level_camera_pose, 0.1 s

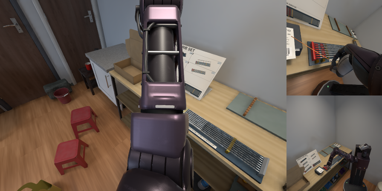R 136 450 442, -1 100 0, 100 1 -6, 0, tips 15 35 90, 17 43 92, 5 37 55, -8 35 49, -18 35 44. Base. Head -72 42. Camera 1330, 0 67 74, 100 0 0
R534612361499600500600501494000t500500500i500500500m500500500r500500500l500500500 B500500500 E500500

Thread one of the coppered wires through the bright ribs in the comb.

R533612360499600500600500491000t501504498i500497498m500500501r500499500l500499501 E501500
